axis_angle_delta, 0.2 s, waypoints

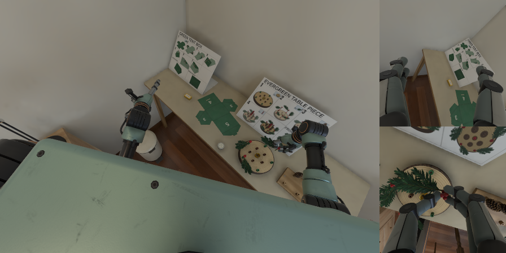R 476 -406 127, 1 2 -100, -16 -99 -2, 5, tips 0 -11 145, 12 10 146, -12 11 146. L 514 330 350, 86 34 -38, 49 -73 47, 126, tips 0 75 145, 12 -74 147, -12 -74 147. Base. Camera 114 14 873, 45 11 -89, 24 -97 0

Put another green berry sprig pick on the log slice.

right position: 2.6 2.1 -0.3; rotation: 0.01 0.01 -1.00 6.0; gripper: 0.0; thumb: 0.0 0.9 -0.4; index: 0.0 -0.8 -0.3; middle: 0.0 -0.8 -0.3
left position: 0.0 0.0 0.0
base: 0.0 0.0 0.0
